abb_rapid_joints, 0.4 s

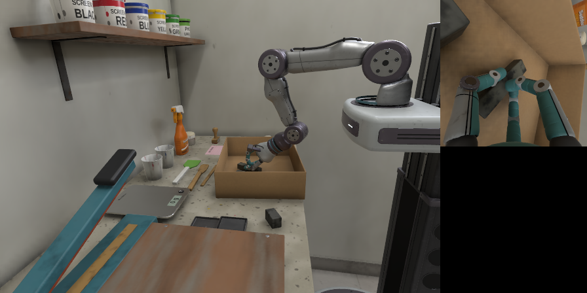R joints 19 83 124 -79 60, 442 -133 881, 74 -26 -61, 0 -92 39, 14, tips 0 -19 122, -5 -3 109, -15 9 122. Torso joints 779. Camera 313 787 1270, 23 -92 -32, -97 -22 -5
MoveAbsJ [19.4,82.6,124.2,-79.0,60.2], vmax, fine, tool0;
g_MoveTo 14.5;
Set_thumb [0.0,-18.7,122.1];
Set_index [-4.8,-2.7,109.4];
Set_middle [-15.3,8.8,122.2];
Set_torso [779.3];

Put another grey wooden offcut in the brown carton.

MoveAbsJ [19.3,82.8,124.0,-79.0,60.2], vmax, fine, tool0;
g_MoveTo 19.1;
Set_thumb [0.0,-25.4,122.5];
Set_index [5.7,3.3,114.0];
Set_middle [-21.2,12.1,122.6];
